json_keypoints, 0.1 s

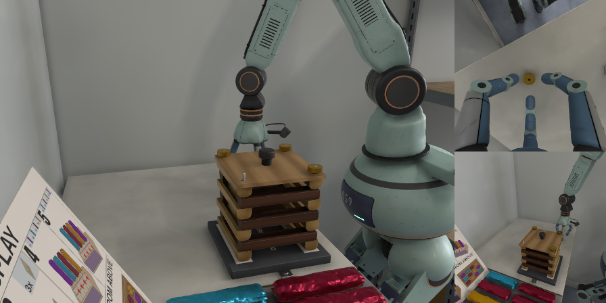R 301 -118 56, -1 0 -100, 82 57 -1, 44, tips 0 -30 146, 26 15 146, -26 16 147. Base. Camera 637 850 444, -25 -92 -31, -96 27 0
{"arm": {"points": [302.4, -118.5, 175.9, 274.6, -136.3, 56.2, 327.4, -100.0, 55.7], "thumb": [0.0, -29.9, 146.3], "index": [26.3, 14.6, 146.4], "middle": [-25.9, 15.5, 146.7]}, "base": [0.0, 0.0, 0.000]}

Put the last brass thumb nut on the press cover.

{"arm": {"points": [306.2, -121.7, 168.9, 281.4, -143.8, 49.2, 328.1, -99.6, 48.7], "thumb": [0.0, -29.8, 146.3], "index": [26.2, 14.5, 146.5], "middle": [-25.8, 15.5, 146.7]}}
